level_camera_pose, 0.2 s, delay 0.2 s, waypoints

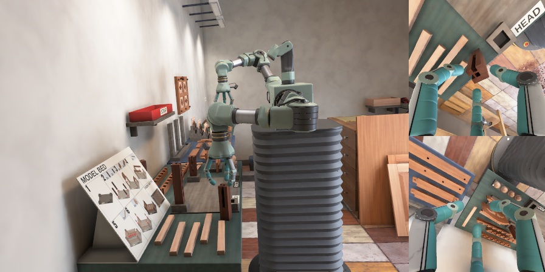R 110 165 1919, 0 100 0, -12 0 -99, 52, tips 0 -34 147, 29 17 147, -29 17 147. L 39 358 1085, 0 100 0, 39 0 92, 52, tips 0 34 147, 29 -17 146, -29 -17 146. Base. Camera 506, -1 17 98, 100 8 0
R528541730500600500488500401052t500500500i500500500m500500500 L510589521500600500539500592052t500500500i500500500m500500500 B500500500

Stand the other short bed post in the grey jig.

L510594521500600500539500592051t500497500i499501500m501501500
